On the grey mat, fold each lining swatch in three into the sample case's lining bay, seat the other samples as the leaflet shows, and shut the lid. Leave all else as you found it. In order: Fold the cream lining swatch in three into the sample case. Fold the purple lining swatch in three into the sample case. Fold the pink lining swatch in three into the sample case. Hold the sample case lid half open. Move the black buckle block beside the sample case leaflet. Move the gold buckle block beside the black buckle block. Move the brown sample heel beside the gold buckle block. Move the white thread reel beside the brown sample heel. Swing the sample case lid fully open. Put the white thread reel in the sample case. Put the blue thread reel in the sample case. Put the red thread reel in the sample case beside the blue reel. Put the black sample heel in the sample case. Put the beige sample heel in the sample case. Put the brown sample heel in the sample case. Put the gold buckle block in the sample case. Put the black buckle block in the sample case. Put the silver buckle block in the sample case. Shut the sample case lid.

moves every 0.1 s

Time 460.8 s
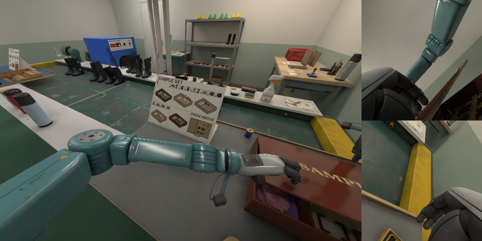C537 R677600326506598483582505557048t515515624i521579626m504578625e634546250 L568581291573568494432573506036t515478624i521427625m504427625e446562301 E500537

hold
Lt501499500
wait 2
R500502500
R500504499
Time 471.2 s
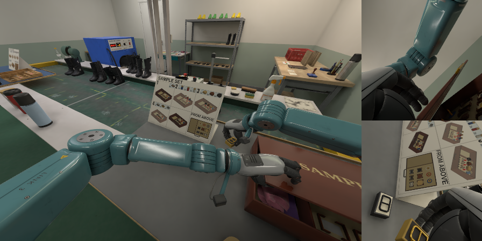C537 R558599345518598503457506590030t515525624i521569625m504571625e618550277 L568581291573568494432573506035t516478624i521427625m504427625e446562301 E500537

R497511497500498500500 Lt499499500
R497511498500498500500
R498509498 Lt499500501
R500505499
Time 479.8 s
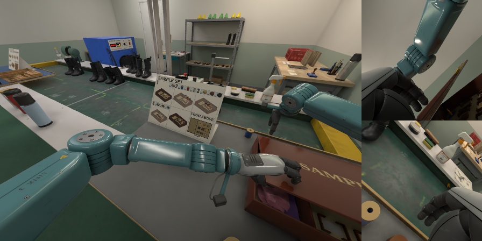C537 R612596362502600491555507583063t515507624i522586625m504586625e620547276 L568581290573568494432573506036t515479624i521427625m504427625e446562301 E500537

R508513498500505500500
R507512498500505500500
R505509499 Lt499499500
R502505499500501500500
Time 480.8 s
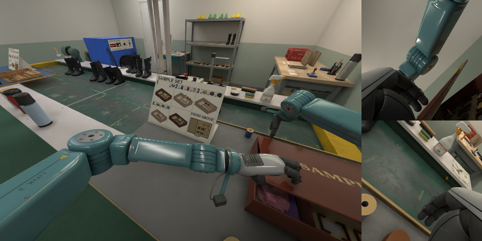C537 R615601362501600491559507580063t515507624i522586625m504586625e620550275 L568581290573568494432573506037t515479624i521427625m504427625e446562301 E500537

R500506500
R500506500
R500506499
R500506499
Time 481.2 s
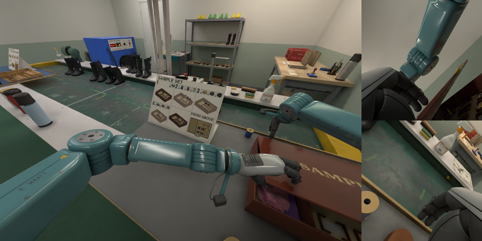C537 R615604362501600491559507580063t515507624i522586625m504586625e620551275 L568581290573568494432573506036t515479625i521427625m504427625e446562301 E500537

R500506500 Lt501498500
R499505500
R499505500
R500506499
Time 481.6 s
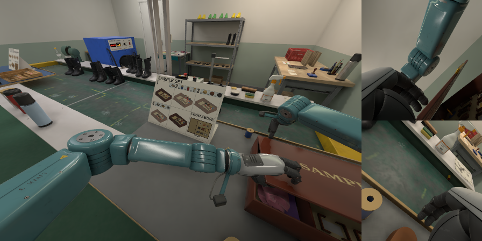C537 R614606361501600491559507580063t515507624i522586625m504586625e620552275 L568581290573568494432573506036t515479625i521427625m504427625e446562300 E500537

R500506499
R500506499
R500506500
R500506500
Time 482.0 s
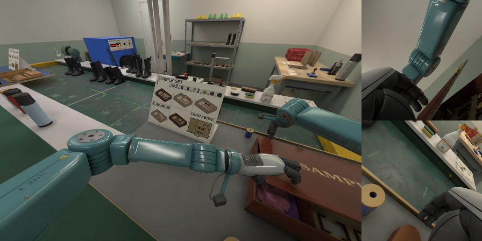C537 R614609361501600491559507580063t515507624i522586625m504586625e619553275 L568581291573568494432573506036t515479625i521427625m504427625e446562301 E500537

R500505500
R500505500499500499500 Lt500499499
R500506499
R499506499500500500500
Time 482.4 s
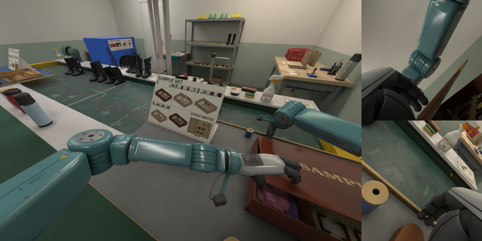C537 R614611361502599490559507580063t515507624i522586625m504586625e619554276 L568580290573568494432573506036t515479624i521427625m504427625e446562301 E500537

R500506499e500500501 Lt499499500
R500506500e500498501
R500505500
R500505500
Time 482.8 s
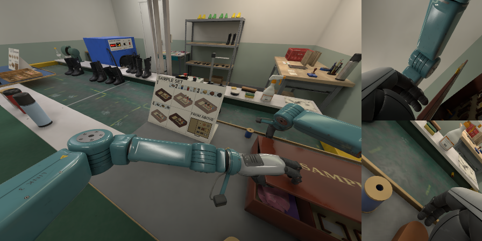C537 R614613361502600490559507580063t515507624i522586625m504586625e619553276 L568580290573568494432573506036t515479624i521427625m504427625e446562301 E500537

R500505499
R499506499
R499505500 Lt500498500
hold
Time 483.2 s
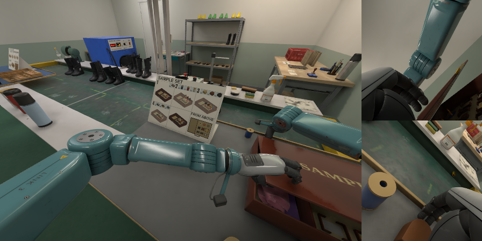C537 R614616361502600490559507580063t515507624i522586625m504586625e619554276 L568580290573568494432573506037t515479624i521427625m504427625e446562301 E500537

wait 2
Rt500502500i500499500m500499500
Rt501507500i499496500m500498500
Rt500504500i500496500m500496500
Rt500504500i500497500m500498500
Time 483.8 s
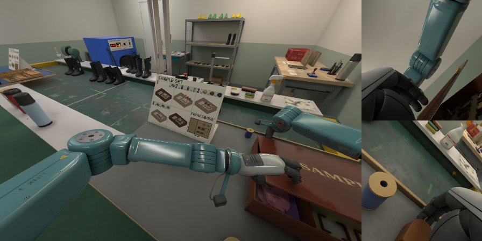C537 R614616361502600490559507580056t515512624i521582625m504583625e619554276 L568580290573568494432573506036t515479624i521427625m504427625e446562301 E500537

Rt499500500m500499500
Rt500499500m500499500 Lt501498500
Rt500499500m501500500
Rt501504500i500497500m500498500
Rt500501500i500498500
Rt500503500i500498500
Rt500509499i500494499m500496499
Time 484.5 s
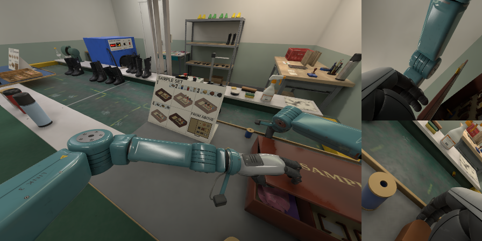C537 R614616361502600490559507580051t515514624i521580625m504581625e619554276 L568580290573568494432573506036t516478624i521427625m504427625e446562301 E500537

Rt501515498i500490499m500495499 Lt500498500
Rt501510498i500493499
Rt501511498i499492499m500496499
Rt501511498i499492499 Lt499498500
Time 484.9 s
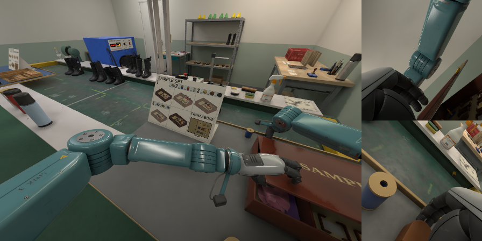C537 R614616361502600490559507580044t515519624i521577625m504579625e619554276 L568580290573568494432573506036t516479624i521427625m504427625e446562300 E500537

Rt501514498i499489498m500493499
hold
hold
Rt500514498i500490499
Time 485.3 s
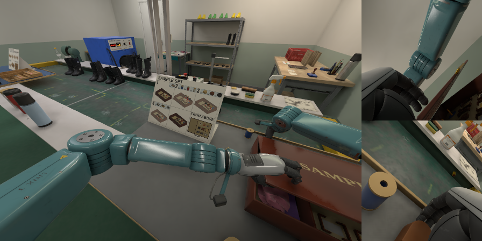C537 R614616361502600490559507580043t516519624i521576625m504577625e619554276 L568580290573568494432573506036t515479624i521427625m504427625e446562301 E500537

hold
hold
hold
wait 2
R501485501
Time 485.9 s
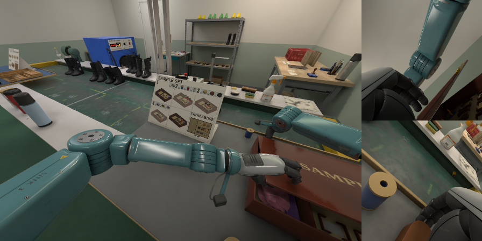C537 R614616361502600490559507580043t515519624i521575625m504577625e619554276 L568580290573568494432573506036t515479624i521427625m504427625e446562301 E500537

R501469502 Lt500498500
R501461501
R500462500
R499467501500498500500
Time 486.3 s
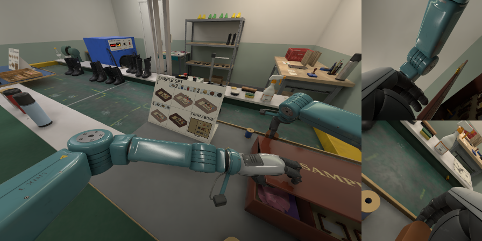C537 R614601361502600491559507580043t515519624i521575625m504577625e620549275 L568580290573568494432573506036t515479625i521427625m504427625e446562301 E500537

R495474502499495500500
R486480503499493500500
R477483504500492500500
R469487504500491500500e494493507
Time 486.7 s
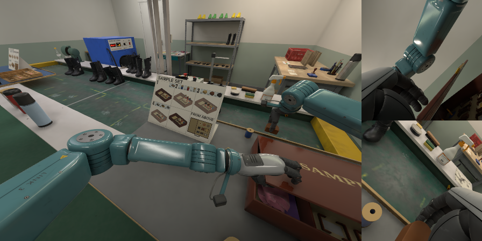C537 R609592362503599490552507585043t515519624i521575625m504577625e619546277 L568580290573568494432573506036t515479625i521427625m504427625e446562300 E500537

R465490504500490500500
R462495502500489500500
R459499499500488500500
R456503495500488500500
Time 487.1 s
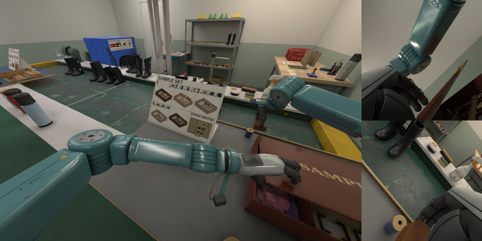C537 R592589363504599491537507593043t515519624i521575625m504577625e616546280 L568581291573568494432573506036t515478625i521427625m504427625e446562300 E500537

R456504493500488501500 Lt500499500
R463506491500489501500e496501504
R472507491500490500500
R482510491500493500500
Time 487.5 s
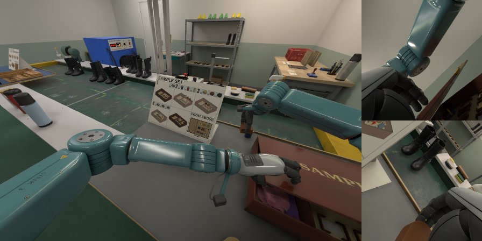C537 R576592360506600492521507598043t515519624i521575625m504577625e614547282 L568581291573568494432573506036t515479625i521427625m504427625e446562301 E500537

R489514492499495500500
R494518493499497501500 Lt501499500
R496520494500498501500
R497519496500498500500
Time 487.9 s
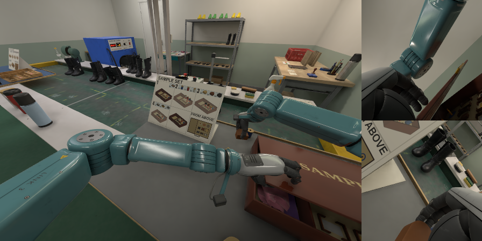C537 R573599357506599492516507598043t515519624i521575625m504577625e615550281 L568581291573568494432573506036t515479625i521427625m504427625e446562301 E500537

R498516497
R499510498500499500500
Lt500499499
R500500500
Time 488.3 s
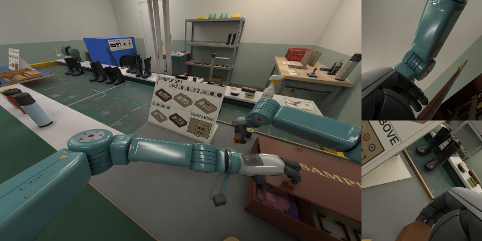C537 R572604356506599492514507599043t515519624i521575625m504577625e615552281 L568581291573568494432573506036t516479624i521427625m504427625e446562301 E500537

hold
hold
R500504500
R500510501 Lt499499500
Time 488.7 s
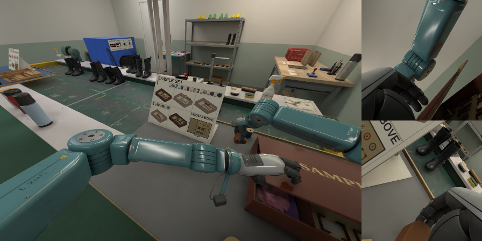C537 R572605356506599492514507599043t515519624i521575625m504577625e615552281 L568581291573568494432573506036t516479624i521427625m504427625e446562301 E500537

R499515501
R499515500 Lt499499501
R500510500
hold
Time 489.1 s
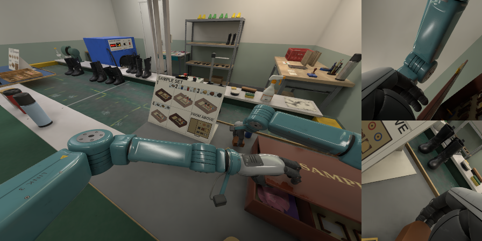C537 R572610356506599492514507599043t515519624i521575625m504577625e614555281 L568581291573568494432573506037t515480625i521427625m504427625e446562301 E500537

Lt500498500
Lt500497500
R500500499
R500502499
R501504499 Lt500497499
R501506500
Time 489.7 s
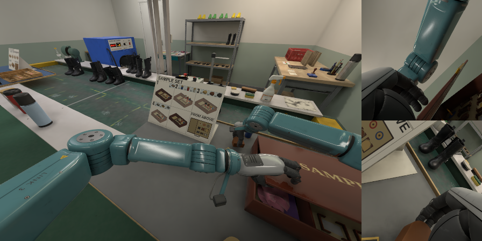C537 R572611356506599492514507599043t515519624i521575625m504577625e614555281 L568581291573568494432573506036t515479625i521427625m504427625e446562301 E500537

R501506500
R500506499501500500500
R500505499 Lt500498500
R500505500
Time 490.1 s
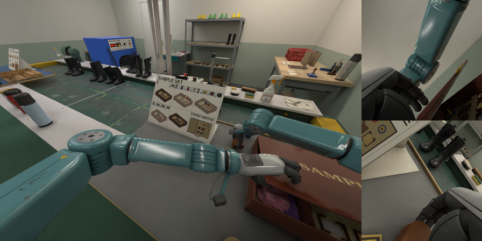C537 R572614356506600493514506599043t515519624i521575625m504577625e614556280 L568581291573568494432573506036t515478624i521427625m504427625e446562301 E500537

R500505500e500499501 Lt500499500
R500506500e500499501
R500505500
R500504500
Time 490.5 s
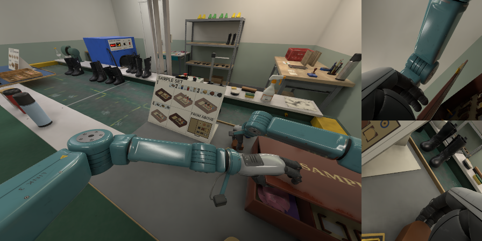C537 R572616356506600493514507599043t515519624i521575625m504577625e614556280 L568580290573568494432573506036t515478624i521427625m504427625e446562300 E500537

hold
hold
R500500500
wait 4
Lt501499500
Rt500508499i500495499m501498500
Rt501500500i500499500m500499500
Rt500499500i500501500m500501500
Rt500499500i500502500m500502500 Lt500499500
Rt500499500i500502500m500502500
Rt500499500i500502500m500502500
Rt500495500i500504500m500504500
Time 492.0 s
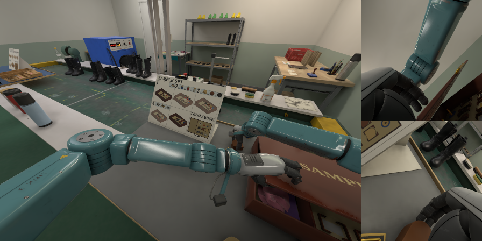C537 R572616356506600493514506599048t515516624i521578625m504580625e614556280 L568580290573568494432573506036t516479624i521427625m504427625e446562301 E500537

Rt500496500m500503500
Rm500501500
hold
Rt500497500i500503500m500502500
Lt499499500
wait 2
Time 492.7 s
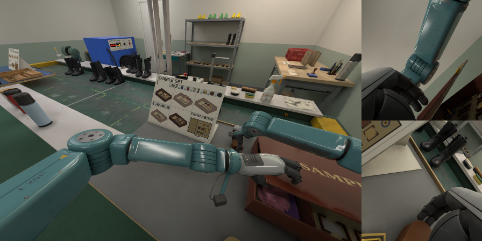C537 R572616356506600493514506599059t515510624i521584625m504584625e614556280 L568580290573568494432573506037t515479624i521427625m504427625e446562301 E500537

R500497500 Lt500498500
R500491500
R500486500
R500484500
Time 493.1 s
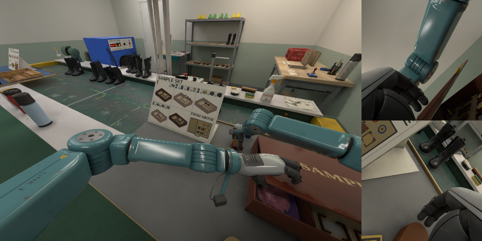C537 R572612356506600493514506599060t515510624i521584625m504584625e614555280 L568580290573568494432573506036t515479624i521427625m504427625e446562301 E500537

R501482500
R500480500
R500480500
R500480500
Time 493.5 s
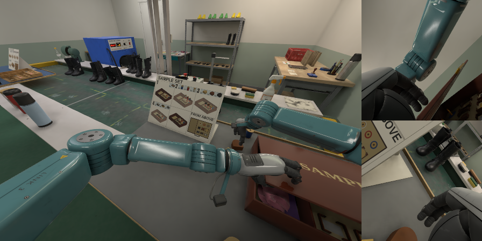C537 R572604356506600493514506599060t515510624i521584625m504584625e615552280 L568580290573568494432573506036t515479624i521427625m504427625e446562301 E500537

R500484500
hold
hold
R500500500
hold
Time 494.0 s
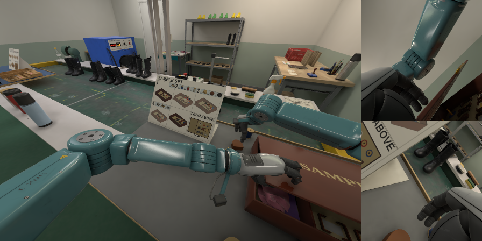C537 R572600356506600493514506599060t515510624i521584625m504584625e615551280 L568580290573568494432573506036t515479624i521427625m504427625e446562301 E500537

R500495500500500501500
R501487500500499501500
R504480501500496501500t500501500i500499500m500499500 Lt501498500
R508477503500492502500
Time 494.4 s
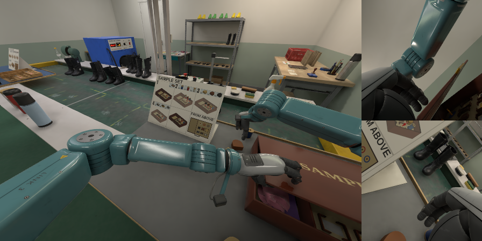C537 R573595356505600493511507599059t515510624i521584625m504584625e616549280 L568580290573568494432573506036t515479624i521427625m504427625e446562301 E500537

R514476505501491503500t500503500i500498500
R520477506501490503500t500501500i500499500m500499500
R524480505500490502500t500502500i500499500e509490490
R526483504500490502500t500506500i500496500m500498500
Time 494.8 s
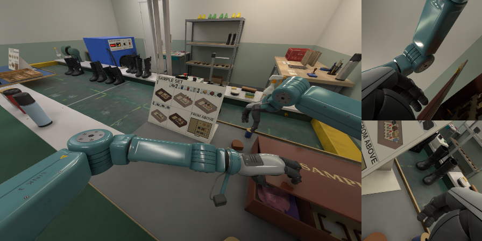C537 R580586358502600494496506600057t515511624i521583625m504583625e620545276 L568580290573568494432573506036t515479624i521427625m504427625e446562301 E500537

R529489502501488503500t500502500i500499500m500499500
R531495499500486503500t500506500i500495500m500497500 Lt500499500
R536500494499484503500t500498500i499500500m500498500
R543501490499483502500t500498500
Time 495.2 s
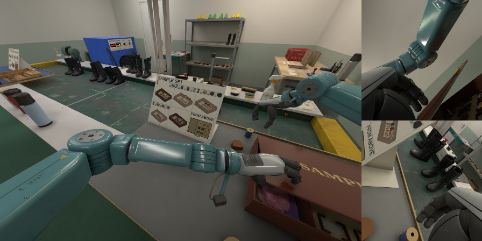C537 R594583358499600494476506597049t515516624i521579625m504581625e624545271 L568580290573568494432573506036t515479625i521427625m504427625e446562301 E500537

R548502486500483502500t500498500i500501500
R549502484500483502500
R545503484499483502500i500499500m500499500 Lt499498500
R538503486499483502500i500499500
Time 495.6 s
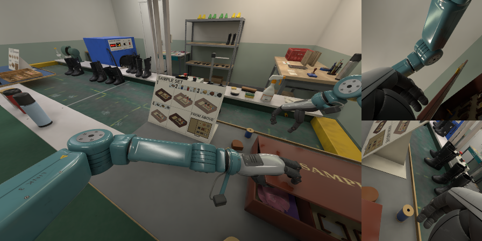C537 R614584352497600493453505588051t515514624i521580625m504580625e627546265 L568580290573568494432573506036t515479625i521427625m504427625e445562301 E500537

R531504487499486501500
R524506488499490500500
R519510490500493500500
R515514491500495499500
